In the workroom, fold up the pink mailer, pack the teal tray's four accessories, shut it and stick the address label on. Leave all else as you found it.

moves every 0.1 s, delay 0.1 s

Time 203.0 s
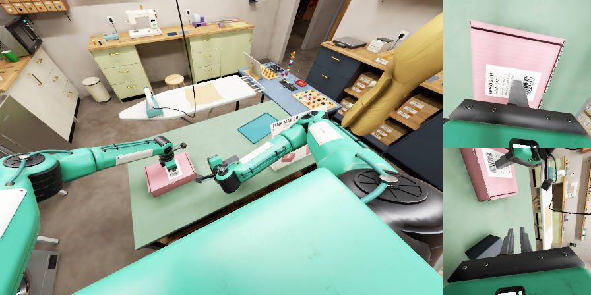C552 R485654348463557573475418551013e585596346 L434682352499600500545500411000e386579288 E475552

L507493485
R500498498 L509500479
L506507485
L502509494
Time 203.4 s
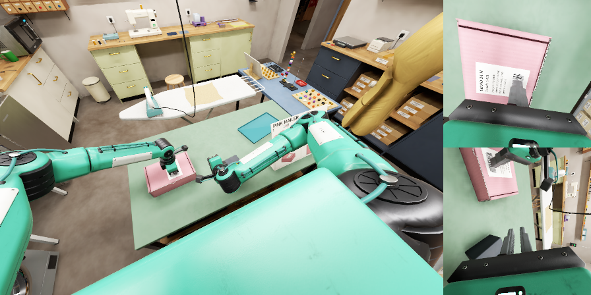C552 R485654348463557573475418551013e585596347 L437683347499600500545500411000e384577288 E475552

L500506499
hold
hold
hold
hold
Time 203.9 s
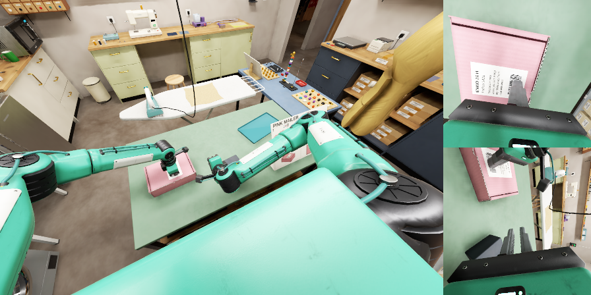C552 R485654348463557573475418551013e585596347 L437683347499600500545500411000e385578288 E475552

R499500499
R498500500
hold
hold
R500499499500500500516 L500502500
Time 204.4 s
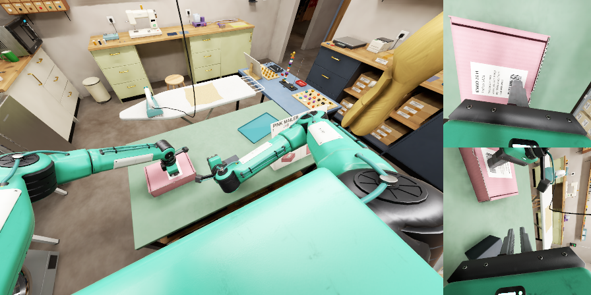C552 R484654348463557573475418551013e584596347 L437683347499600500545500411000e385578288 E475552

L500492500
R500499499500500500519 L499478500500500500512
L497463498e489475497
R500498498501500500516 L494456494501500500518e485471494
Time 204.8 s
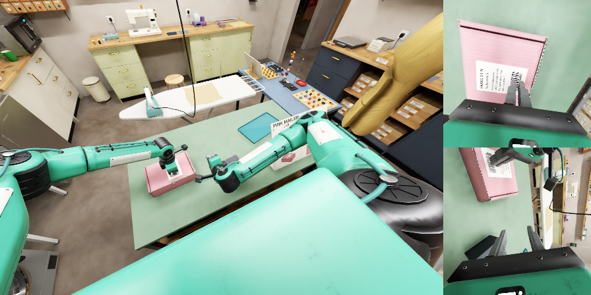C552 R484654348463557573475418552044e584596346 L436674346499600500545500411012e382572286 E475552

L485458488e479472488
L475465482500500500511e473475480
L467474477e470481474
L463482475499500500512e470485471
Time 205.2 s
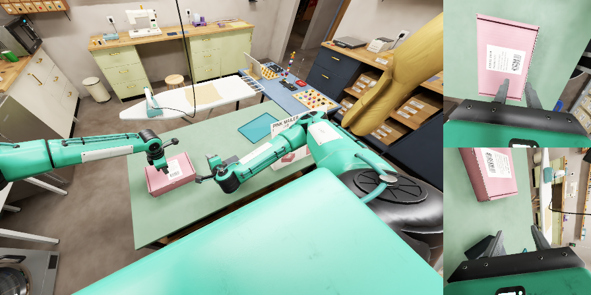C552 R484655348463557574475418551060e584596346 L426660340499600501545501411035e370562278 E475552

Re499501501 L462486473e472487470
L464486473499500500509e473489469
L467486476e478490471
L472488479500500500504e482491474
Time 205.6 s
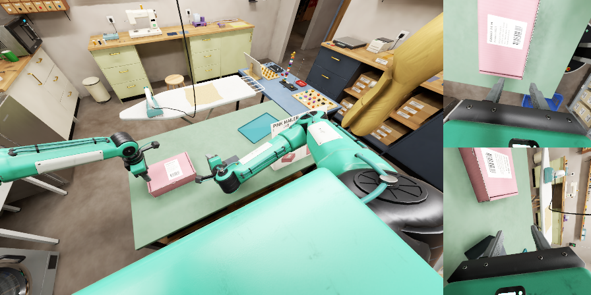C552 R485654348463557574475418551060e584596346 L409653328499600500545500411060e358555264 E475552

L479491484
L485494489
L492497495
hold
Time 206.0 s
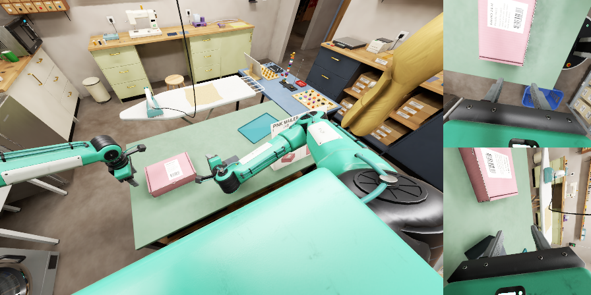C552 R485655348463557574475418551060e584596347 L403651325500600500545500411060e354554257 E475552

hold
hold
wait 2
R501499498
L501499499
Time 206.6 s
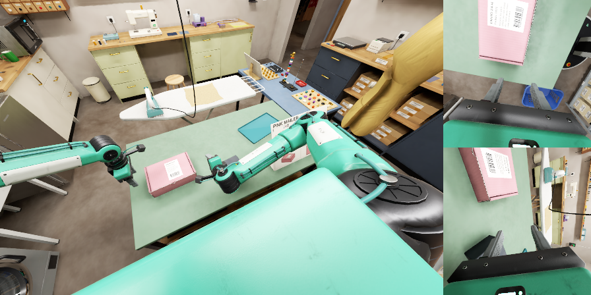C552 R485655348463557574475418551060e584596346 L403651324499600500545500411060e354554257 E475552

hold
hold
hold
hold
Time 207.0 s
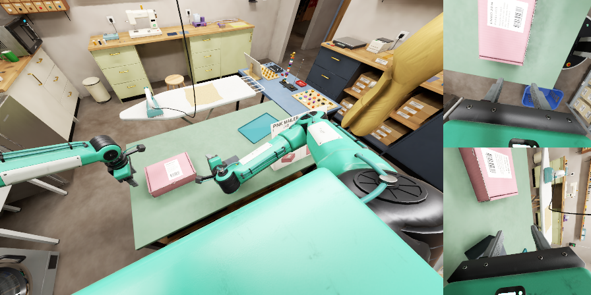C552 R485655348463557574475418551060e584596346 L403651324499600500545500411060e354554257 E475552

hold
hold
hold
hold
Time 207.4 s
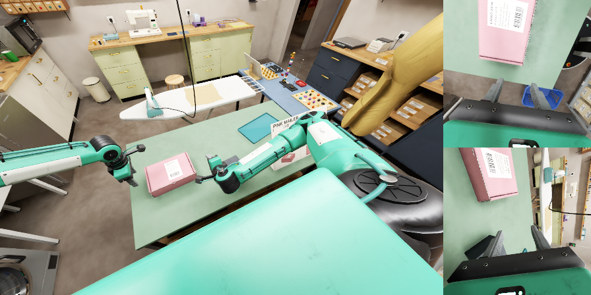C552 R485655348463557574475418551060e584596346 L403651324499600500545500411060e354554258 E475552

done
